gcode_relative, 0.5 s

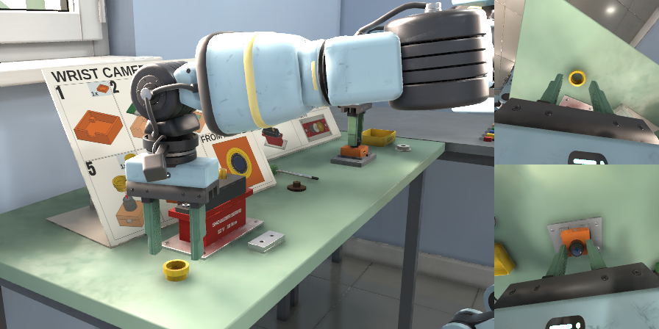R 489 28 55, 0 1 -100, -33 95 1, 36. L 289 715 45, -1 0 -100, 87 49 -1, 50. Base. Camera -238 1078 330, 70 -66 -26, -68 -73 0

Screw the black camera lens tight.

T1 G91 G1 X-0.3 Y0.4 Z0.0 A-0.1 B-0.4 C31.1 S29.8
